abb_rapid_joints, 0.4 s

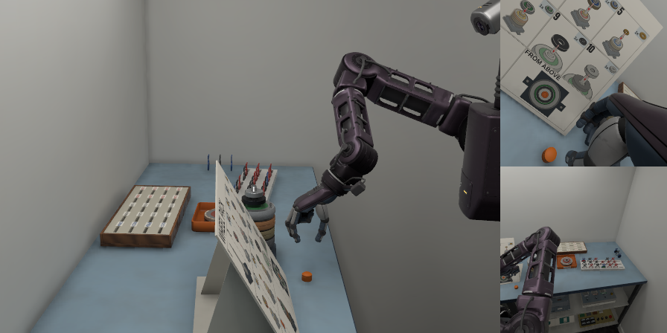R joints 113 6 -121 117 59 -65 114, 444 73 1001, 0 0 -100, 99 13 0, 31, tips 13 18 104, 20 61 105, 5 62 105, -8 34 56, -18 33 50. Torso joints 700. Base. Camera 385 1322 1492, 14 -95 -26, -99 -15 2
MoveAbsJ [113.3,6.5,-120.6,116.6,59.5,-65.3,114.4], vmax, fine, tool0;
g_MoveTo 31.1;
Set_thumb [12.7,17.7,104.2];
Set_index [19.7,61.1,105.3];
Set_middle [5.4,61.6,105.1];
Set_ring [-8.1,33.7,55.7];
Set_little [-17.6,32.9,49.7];
Set_torso [699.6];
Set_base [0.0,0.0,0.0];

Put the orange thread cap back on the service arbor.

MoveAbsJ [104.5,5.4,-123.4,114.5,50.1,-66.9,117.8], vmax, fine, tool0;
g_MoveTo 31.0;
Set_thumb [12.9,17.1,104.1];
Set_index [19.9,60.6,105.1];
Set_middle [5.4,61.2,104.8];
Set_ring [-8.3,33.9,55.4];
Set_little [-17.4,32.9,49.7];
Set_base [-0.1,0.0,0.0];
